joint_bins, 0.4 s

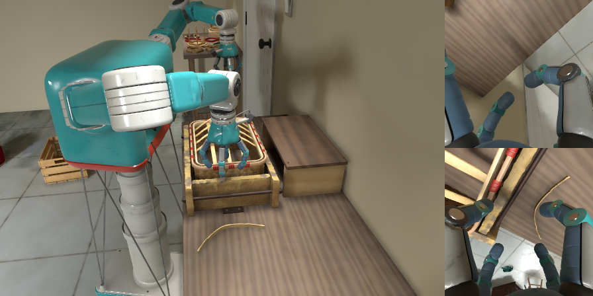R joints 102 68 -91 128 -77 75 -15, 358 -211 169, -1 0 -100, 3 -100 0, 72, tips 0 -47 123, 40 0 123, 0 39 123, -39 0 123. L joints 91 108 -76 135 -69 87 -119, 296 385 227, 0 0 -100, -97 -25 0, 21, tips 0 17 111, 96 0 109, 0 -17 111, -96 0 109. Torso joints 393. Base. Camera 467 -929 628, -14 86 -49, 99 14 -3

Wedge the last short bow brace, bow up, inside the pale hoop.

95 157 112 129 96 109 132 78 128 139 128 117 128 128 128 117 128 139 128 128 128 128 128 128 128 128 128 43 128 128 128 128 128 128 128 128 128 128 128 128 128 128 128 128
